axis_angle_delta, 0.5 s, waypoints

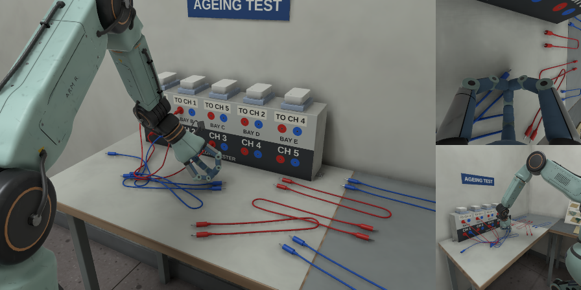R 524 88 35, 37 -49 -79, -46 -84 30, 0, tips 0 -7 134, 6 4 134, -6 4 134. Base. Camera -153 -468 546, 71 56 -43, 61 -79 -3

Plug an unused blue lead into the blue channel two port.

position: 0.6 0.7 -0.8; rotation: 0.00 -0.02 -1.00 3.2; gripper: 2.7; thumb: 0.0 -1.5 0.0; index: 1.4 0.7 -0.1; middle: -1.3 0.7 -0.1
